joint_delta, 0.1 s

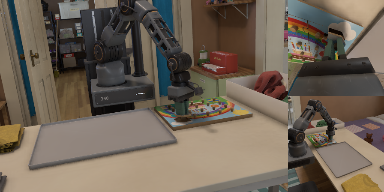R joints -29 42 97 -1 40 -3, 500 233 54, 0 0 -100, 54 -84 0, 11. Torso joints 485. Base. Camera 1554 -85 424, -95 16 -26, 19 98 -9

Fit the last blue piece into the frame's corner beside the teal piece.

R501507500500493499489 B500500500
